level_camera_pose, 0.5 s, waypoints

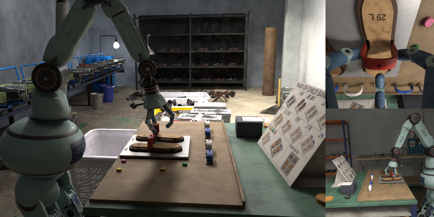R -15 364 1321, 20 98 -1, 57 -11 82, 56, tips 0 -39 141, 32 20 140, -27 16 138. Base. Camera 1299, 0 21 98, 100 1 0
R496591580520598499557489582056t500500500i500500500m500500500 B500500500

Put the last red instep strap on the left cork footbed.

R496592580516599502557489582040t500505499i496494499
